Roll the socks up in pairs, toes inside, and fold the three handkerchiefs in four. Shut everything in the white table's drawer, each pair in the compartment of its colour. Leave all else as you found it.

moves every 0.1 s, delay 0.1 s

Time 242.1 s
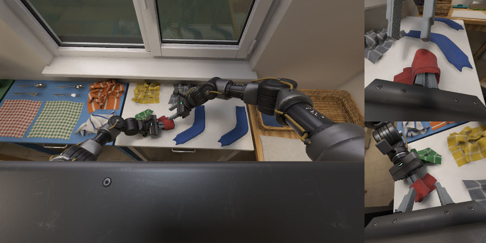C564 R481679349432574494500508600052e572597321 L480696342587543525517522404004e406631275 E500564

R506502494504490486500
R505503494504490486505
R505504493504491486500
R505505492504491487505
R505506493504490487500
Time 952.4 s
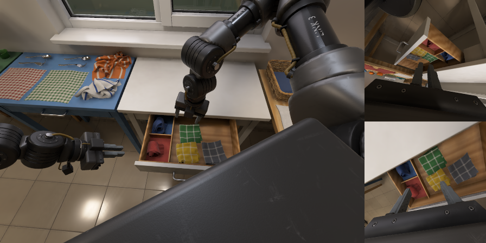C557 R504627339486599511595516472074e558527360 L444631302561575527459500591013e352558251 E474557

R533490520498508498500e538491491 L528515484500493501500
R533491519499509498503 L527516484500493501500
R533491518499508498500 L525516485500492501500
R533491518498508498500e541509490 L524515488500492500496
R535492517498508497500 L523516490499492500500e519526515
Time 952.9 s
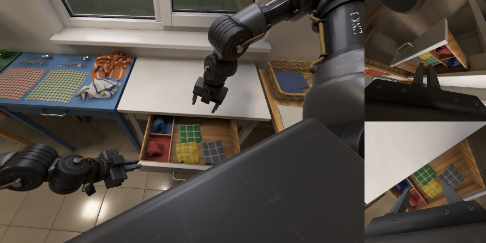C557 R522621349491599509590512458077e580523355 L459639293555576535446500584010e359571259 E474557

R537493516499508497504 L521516491499492501495e519525515
R536493514499508498500 L517517494500492501500e518526510
R536493513498509498500 L514517496500493500500e515528502
R536493512498510498500 L511518498500495500500
R537494511498510499504 L510518500501496500500
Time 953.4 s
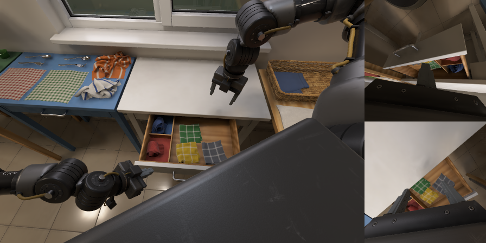C557 R541617358496600507583507444081e600526347 L469648289549576542435500576000e368586264 E474557

R538494509498510499500 L510517500501496499500
R538494508498510499500 L509517500501496499500
R538494508498510499500 L508518500501496499500
R538495507498510498504 L507518501501496499500
R538496506498510498500e520506483 L505518502501497499500
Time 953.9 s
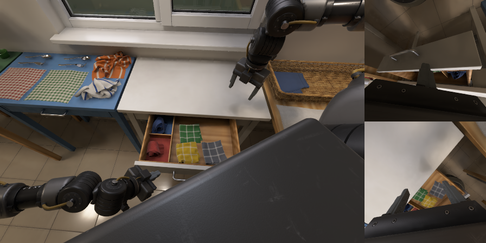C557 R561614363498600503571504430085e616531337 L474657289546575546429500571000e373601256 E474557

R537496505498510499500e519505482 L503517503501497500500
R530497503499508499500e513502486 L502513502501497500500
R520498502499505499500e508499491 L501509501
R510499501e503498496 L500505501
R503500501500501499500
